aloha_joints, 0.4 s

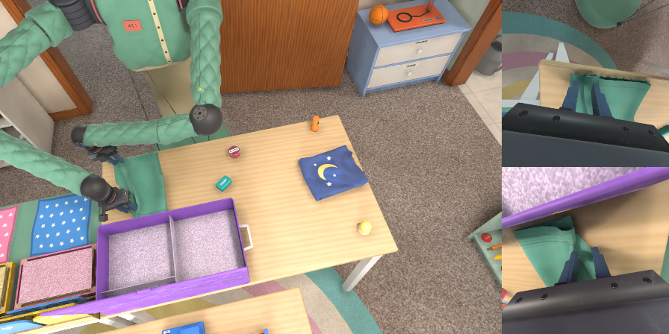R joints 89 49 -118 106 -91 50 55, 714 -216 807, 0 25 -97, -1 -97 -25, 26. L joints 73 -5 -105 99 75 -93 107, 471 -265 804, 0 25 -97, 1 97 25, 24. Torso joints 729. Base. Camera 1387 202 2048, -52 6 -85, 20 98 -5
[1.279, -0.082, -1.840, 1.734, 1.308, -1.627, 1.875, 0.22, 1.548, 0.849, -2.059, 1.850, -1.589, 0.871, 0.968, 0.24, 0.729, 0.000, 0.000, 0.000]

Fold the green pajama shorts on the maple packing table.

[1.284, -0.077, -1.790, 1.760, 1.283, -1.575, 1.880, 0.22, 1.611, 0.858, -2.082, 1.883, -1.631, 0.979, 1.020, 0.24, 0.728, 0.000, 0.000, 0.000]
